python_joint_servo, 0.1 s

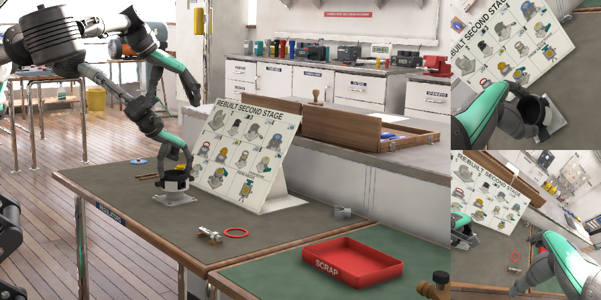R joints 125 55 -102 116 -105 74 -116, 522 -157 329, 0 0 -100, 100 0 0, 96, tips 15 -12 123, 21 106 124, 4 106 125, -13 107 122, -28 104 102. L joints 96 26 -110 90 47 -65 92, 589 64 87, 0 -1 -100, -98 -19 0, 65, tips 15 -6 124, 24 -87 125, 6 -87 125, -10 -43 56, -22 -42 51. Torso joints 217. Base. Camera 154 -1544 545, 34 91 -23, 94 -34 1
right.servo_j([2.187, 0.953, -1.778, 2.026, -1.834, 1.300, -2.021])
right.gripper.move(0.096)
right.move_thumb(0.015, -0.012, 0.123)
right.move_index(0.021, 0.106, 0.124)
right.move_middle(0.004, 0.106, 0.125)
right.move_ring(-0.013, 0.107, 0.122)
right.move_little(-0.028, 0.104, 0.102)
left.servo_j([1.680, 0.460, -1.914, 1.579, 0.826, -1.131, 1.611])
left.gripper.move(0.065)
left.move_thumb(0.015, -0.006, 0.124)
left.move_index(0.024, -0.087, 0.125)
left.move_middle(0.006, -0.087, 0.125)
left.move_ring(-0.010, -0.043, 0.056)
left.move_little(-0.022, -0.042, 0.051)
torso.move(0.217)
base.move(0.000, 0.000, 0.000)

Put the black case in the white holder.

right.servo_j([2.187, 0.952, -1.778, 2.025, -1.834, 1.300, -2.021])
left.servo_j([1.679, 0.460, -1.914, 1.578, 0.827, -1.128, 1.610])
left.gripper.move(0.068)
left.move_index(0.024, -0.089, 0.125)
left.move_middle(0.006, -0.088, 0.125)
